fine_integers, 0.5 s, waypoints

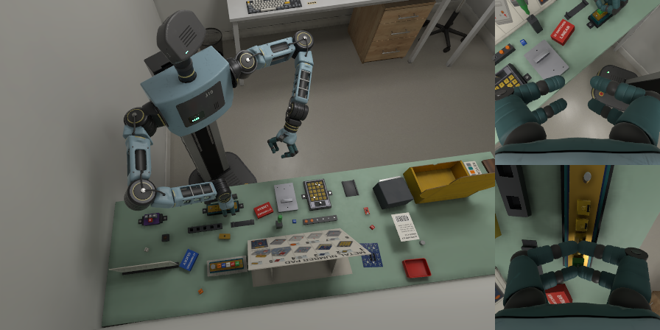R 393 -118 847, 1 1 -100, -91 41 0, 0, tips 19 -7 109, 19 7 108, -19 7 105, -19 -7 105. L 382 185 989, 21 -58 -79, -94 -33 0, 29, tips 19 22 109, 19 -23 109, -19 -22 109, -19 23 109. Base. Camera 811 -217 2055, -40 22 -89, 58 81 -6
39290,-11761,84684,-17010,26264,49,0,1857,-652,10880,1857,736,10830,-1857,680,10498,-1857,-659,10502,38186,18463,98874,21734,-15349,7468,2896,1859,2249,10887,1857,-2267,10913,-1857,-2240,10904,-1857,2252,10913,0,0,0

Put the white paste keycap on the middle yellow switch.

39206,-11770,92180,-17080,26373,-18,2910,1857,-2272,10922,1857,2304,10859,-1857,2349,10906,-1857,-2459,10902,38220,18475,98866,21745,-15389,7461,2904,1859,2217,10902,1857,-2294,10925,-1857,-2212,10907,-1857,2242,10932,-26,2,-4
